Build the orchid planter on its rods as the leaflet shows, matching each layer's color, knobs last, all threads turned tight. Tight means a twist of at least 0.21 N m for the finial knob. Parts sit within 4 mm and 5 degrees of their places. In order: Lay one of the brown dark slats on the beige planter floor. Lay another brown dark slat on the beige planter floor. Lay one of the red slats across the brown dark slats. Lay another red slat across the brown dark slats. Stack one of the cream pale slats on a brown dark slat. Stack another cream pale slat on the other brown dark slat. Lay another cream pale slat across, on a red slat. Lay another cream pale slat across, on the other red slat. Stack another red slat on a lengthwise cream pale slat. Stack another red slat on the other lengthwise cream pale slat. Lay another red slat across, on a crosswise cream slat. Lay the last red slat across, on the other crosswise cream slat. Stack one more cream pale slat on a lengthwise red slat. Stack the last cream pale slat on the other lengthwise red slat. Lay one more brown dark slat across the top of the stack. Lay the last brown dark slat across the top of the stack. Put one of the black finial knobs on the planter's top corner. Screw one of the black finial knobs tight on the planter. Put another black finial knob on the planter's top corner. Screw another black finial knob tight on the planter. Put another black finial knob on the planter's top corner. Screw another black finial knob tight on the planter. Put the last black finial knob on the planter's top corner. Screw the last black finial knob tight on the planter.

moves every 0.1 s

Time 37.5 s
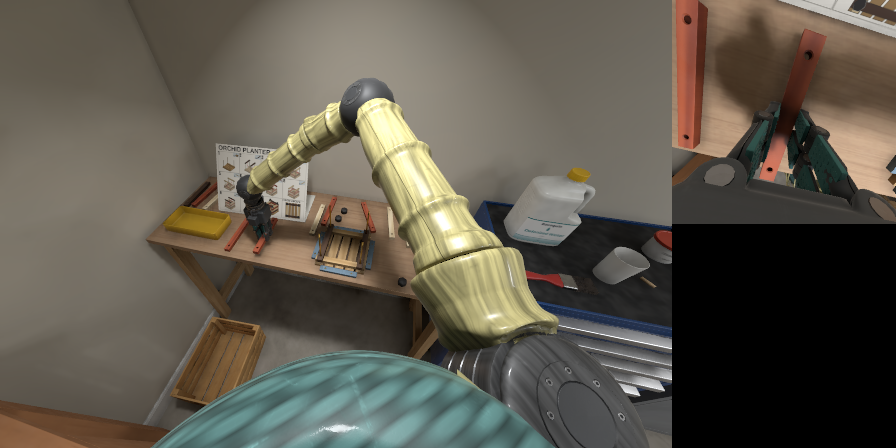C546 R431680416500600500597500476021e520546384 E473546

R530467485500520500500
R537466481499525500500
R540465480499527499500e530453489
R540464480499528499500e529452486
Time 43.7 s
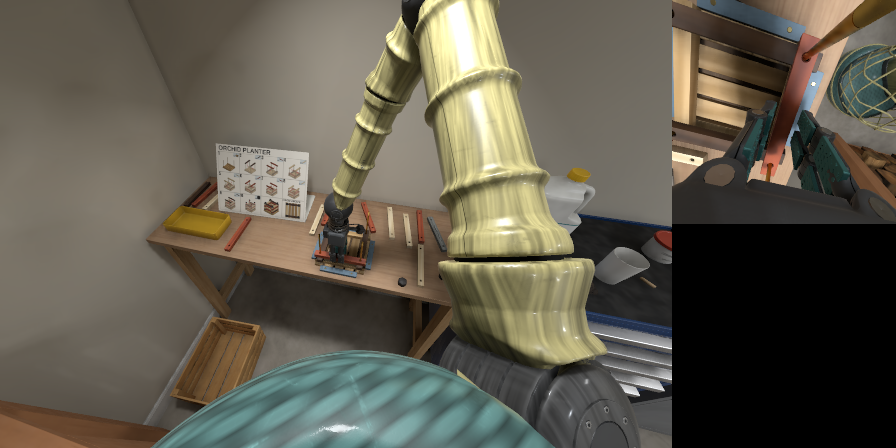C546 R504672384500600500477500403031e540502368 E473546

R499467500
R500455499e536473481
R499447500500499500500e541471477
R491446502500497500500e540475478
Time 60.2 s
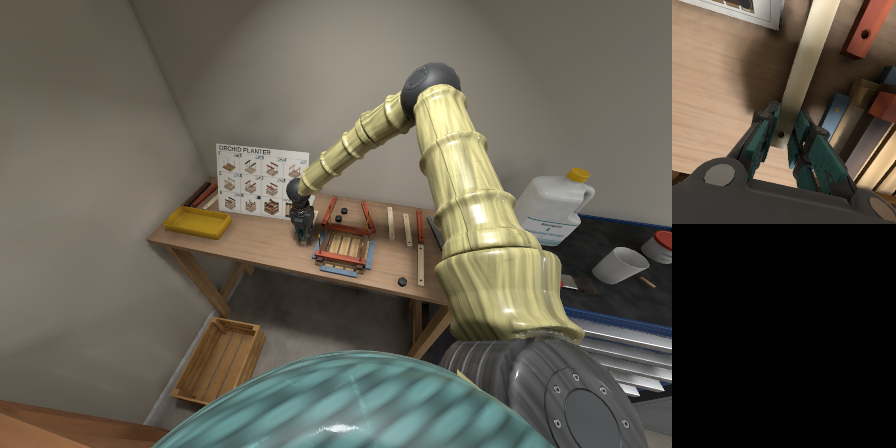C546 R472685416500600500597500477021e551542386 E473546

R501506500
hold
R499500499500500500510
hold
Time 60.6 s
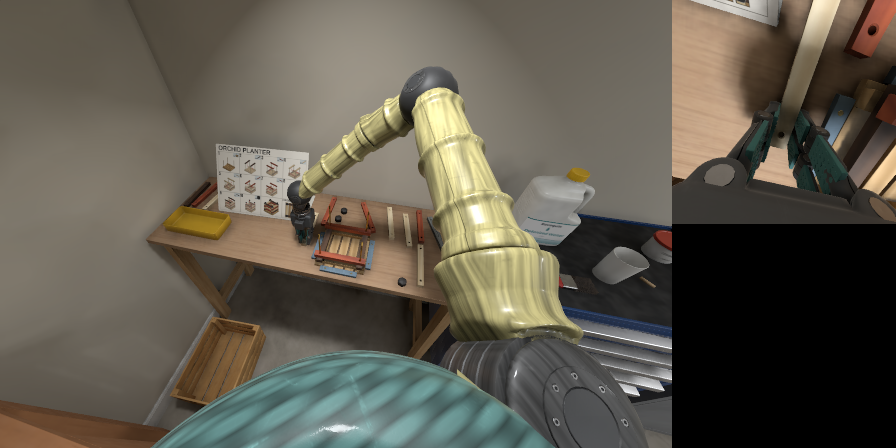C546 R472686416500600500597500477021e551543386 E473546

hold
hold
hold
hold
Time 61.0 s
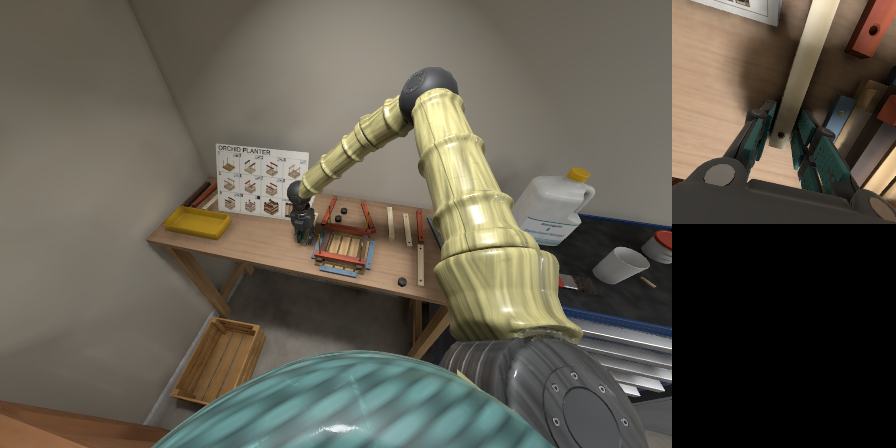C546 R471686416500600500597500477032e551544386 E473546

R501500506
R503500514
R506500524
R507500530
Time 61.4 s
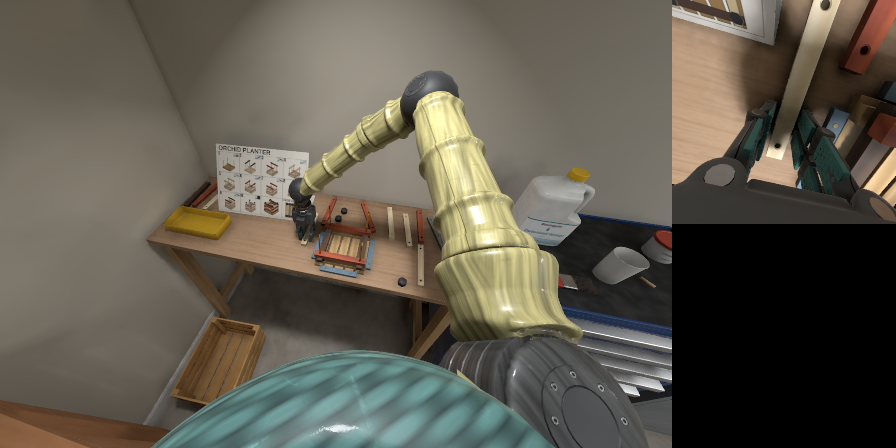C546 R473687422500600499597500477032e552546387 E473546

R505499526501500500500
R503499517
R501499508
hold
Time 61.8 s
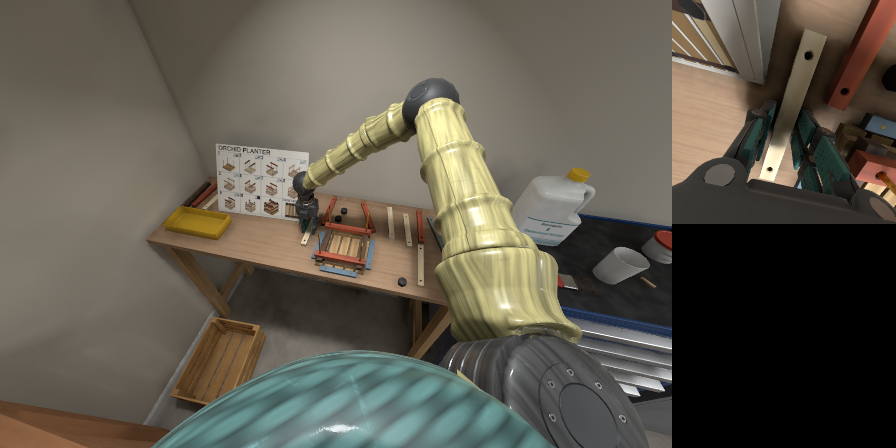C546 R475686430500600500597500477032e554549387 E473546

hold
hold
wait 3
R500500499500500500468
hold
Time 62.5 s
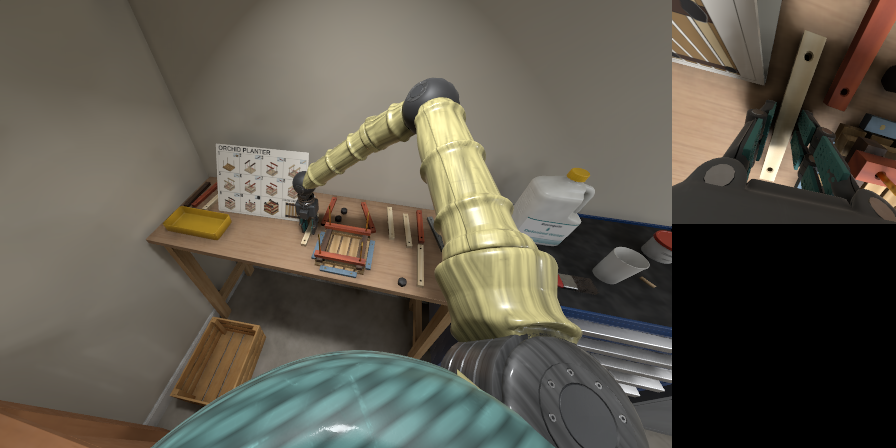C546 R475686430500600500597500477032e554549387 E473546

hold
hold
R500497500
R500493500
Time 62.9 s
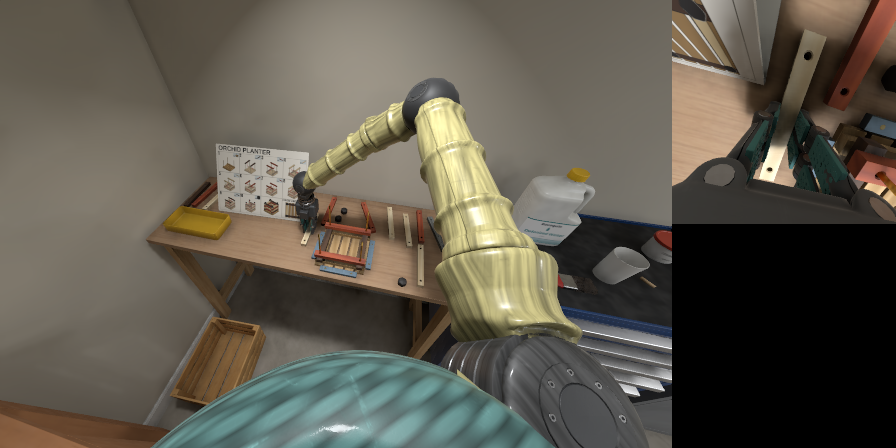C546 R475686430500600500597500477021e554548387 E473546

R500485499
R501477498e505483496
R504467495
R508458490
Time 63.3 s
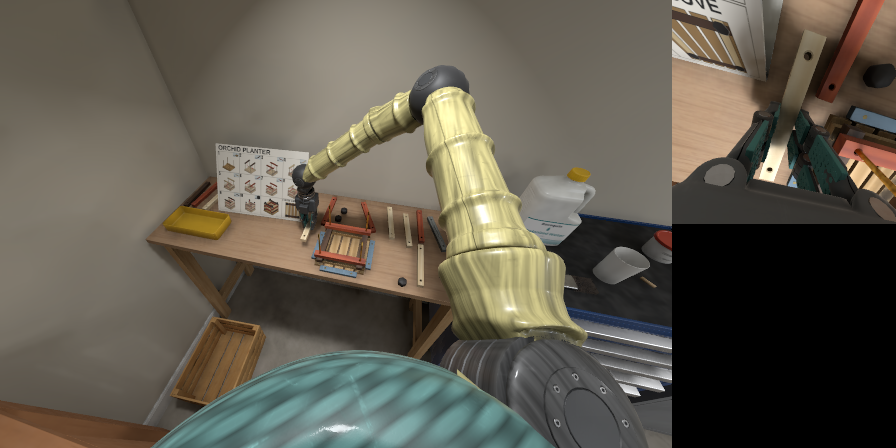C546 R476677429500600501597500477021e557541385 E473546

R512452485
R515447483
R517447481e530463483
R518449478e530466482
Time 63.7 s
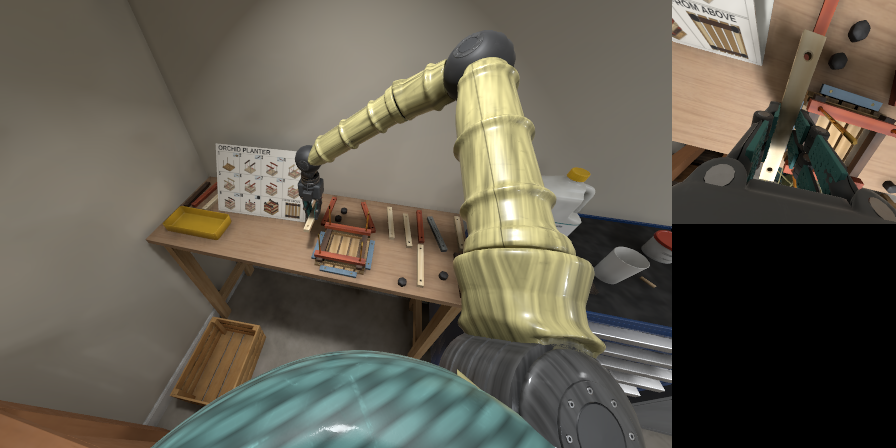C546 R482655422499600501597501477021e569526379 E473546

R522458474499500499500
R528473468
R529487468
R525496472
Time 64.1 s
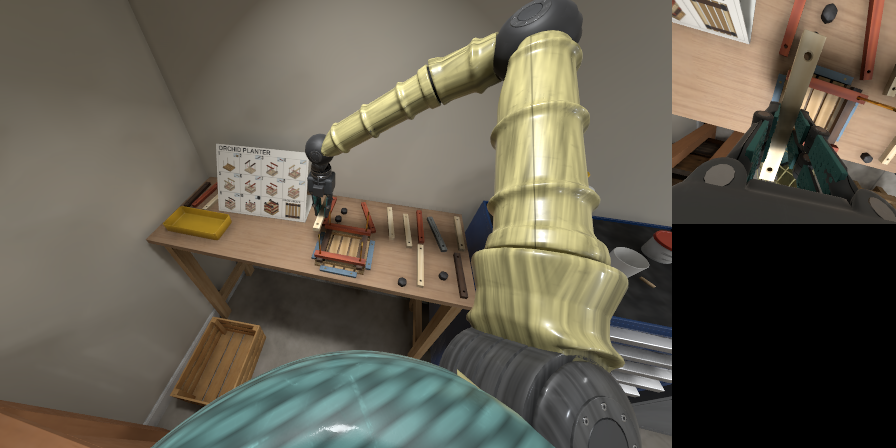C546 R493642410499600501597501477021e585517372 E473546

R517501479
R510502487
R505502493
R502501497
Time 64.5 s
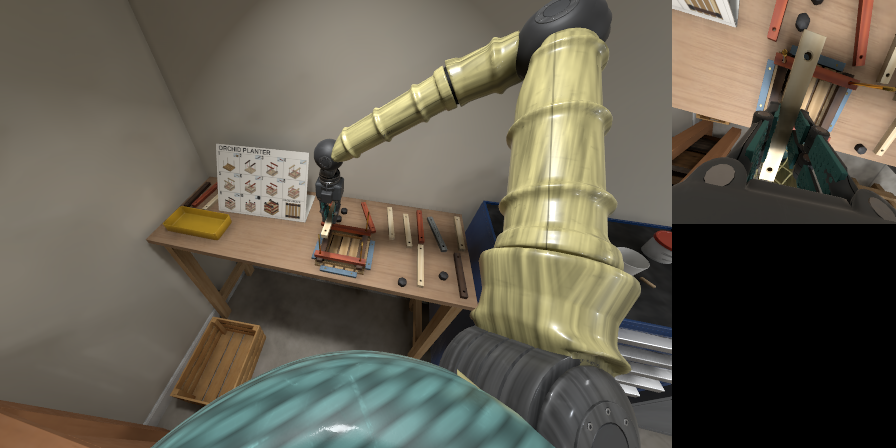C546 R498643403500600500597500477021e590516369 E473546

hold
hold
hold
hold
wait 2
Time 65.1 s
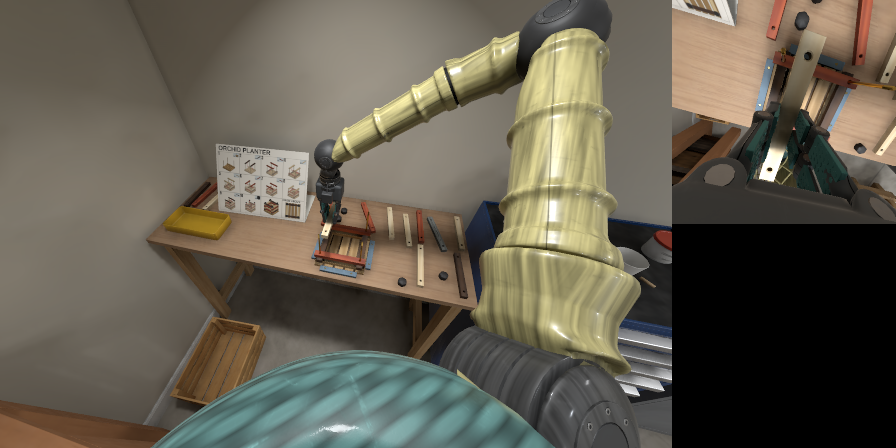C546 R498643403500600500597500477021e590516369 E473546

R494500501
R489500502
R487501503
R487502503
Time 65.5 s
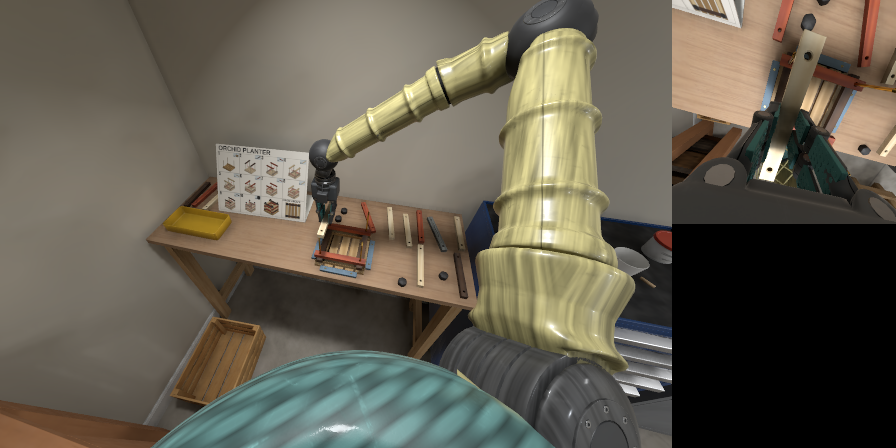C546 R494644404500600500597500477021e587517370 E473546

R491502502
R495502501
R497504500
R499505500
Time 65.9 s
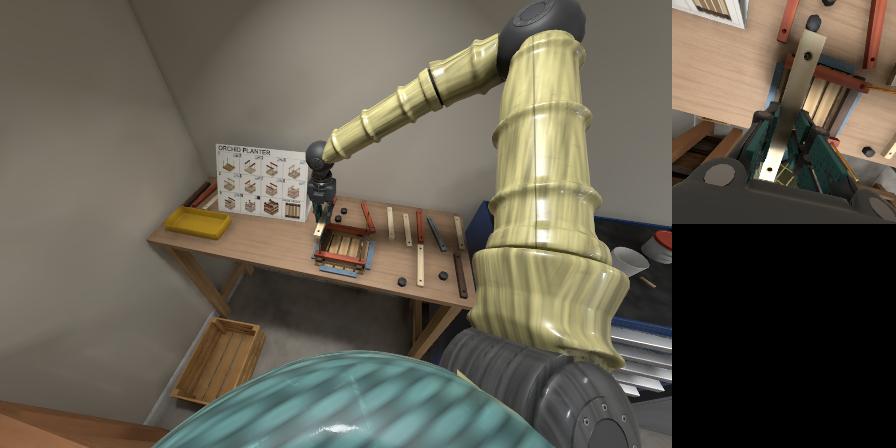C546 R492645405500600500597500477021e584517372 E473546

R499506500
R499505500
R500503499
hold
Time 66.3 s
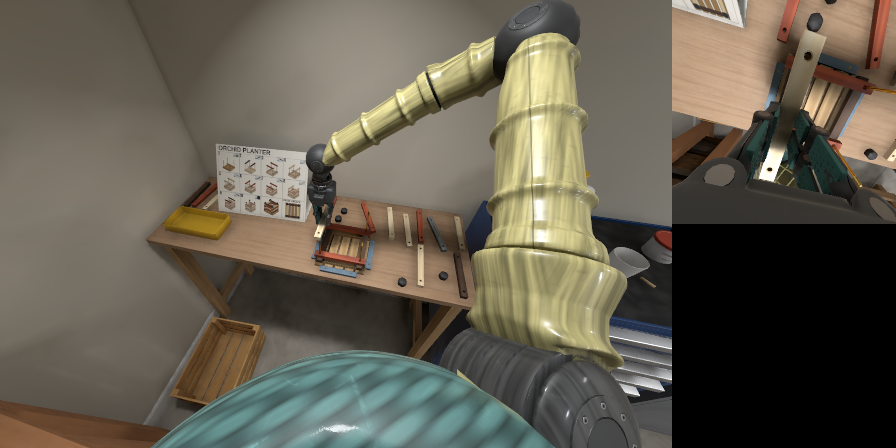C546 R492647405500600500597500477021e583518372 E473546

hold
hold
R499505500
R499511500
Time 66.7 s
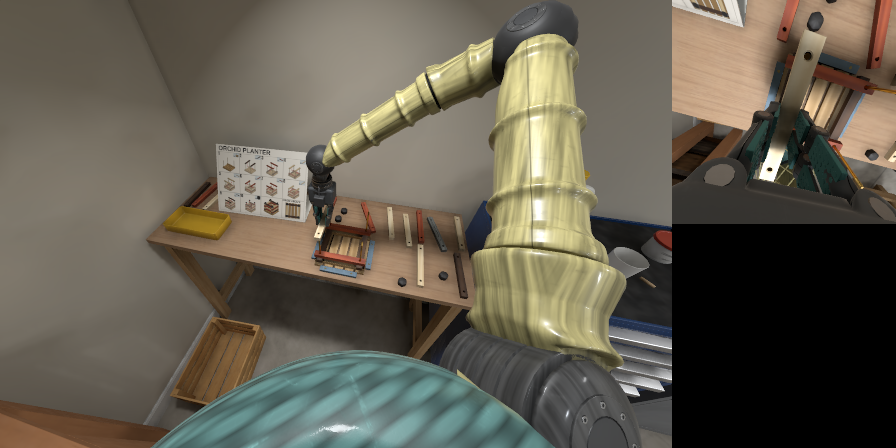C546 R492649405500600500597500477021e583519373 E473546

R500521500e490507506
R500528500
R500532500
R500533499
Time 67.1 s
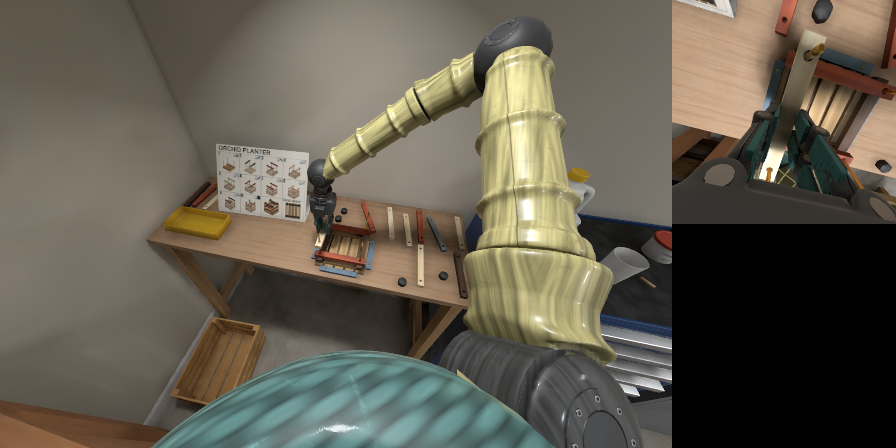C546 R492659405500600500597500477021e578524376 E473546

R500530499
R499525499
R499517499
R500510500
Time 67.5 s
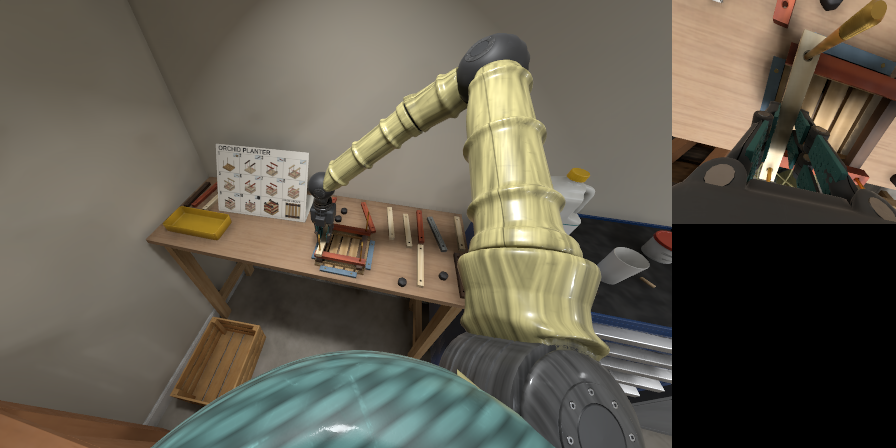C546 R492671405500600500597500477021e574529379 E473546

R500504499
R500501499500500500510
hold
hold
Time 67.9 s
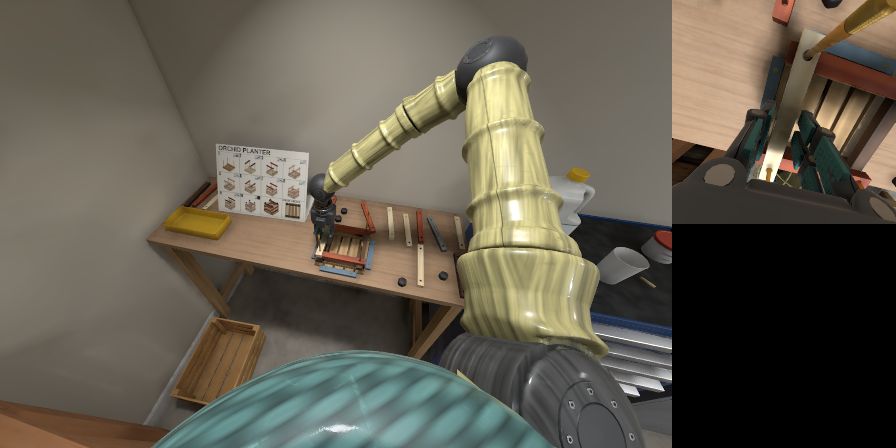C546 R492672405500600500597500477031e574530380 E473546

hold
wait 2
R499494500
R500487500
R500476500
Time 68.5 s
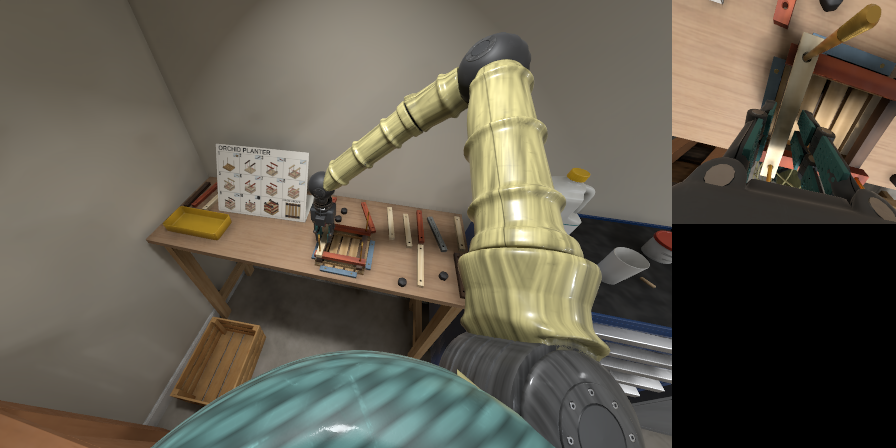C546 R492669405500600500597500477031e575529379 E473546

R500466499
R499453500e514475486
R502447498
R518454495
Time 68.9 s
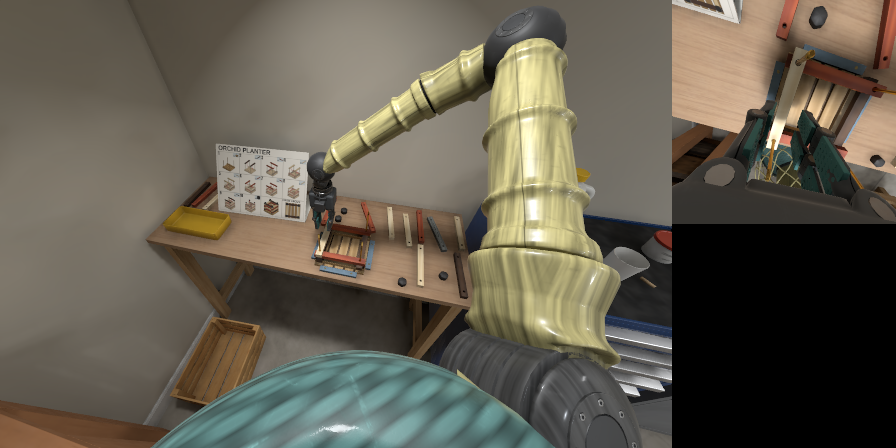C546 R492651405500600500597501477031e582519373 E473546

R536467491
R552484488
R561496486
R563504484
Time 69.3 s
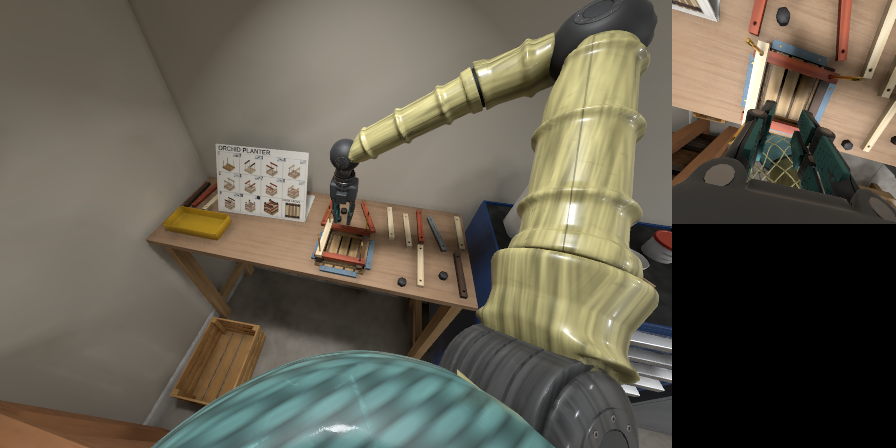C546 R512642400499600500597501477031e605517362 E473546

R563507484
R563514484
R561521484
R558529485
